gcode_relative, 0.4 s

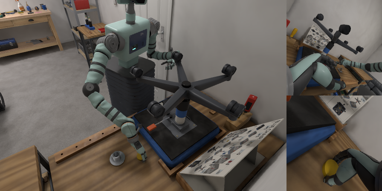R 502 -473 12, 0 0 -100, 96 -29 0, 46, tips 12 10 104, 18 69 105, 3 68 105. L 268 102 268, -42 -90 -8, -91 42 0, 50, tips 12 -8 105, 18 -71 105, 3 -70 105. Base. Camera 822 -799 839, -51 58 -64, 77 64 -3

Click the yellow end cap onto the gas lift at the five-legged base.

T1 G91 G1 X-0.6 Y-0.1 Z28.0 A-0.4 B-0.1 C0.0 S30.6
T2 G91 G1 X0.0 Y0.0 Z0.0 A0.0 B0.0 C0.0 S50.2
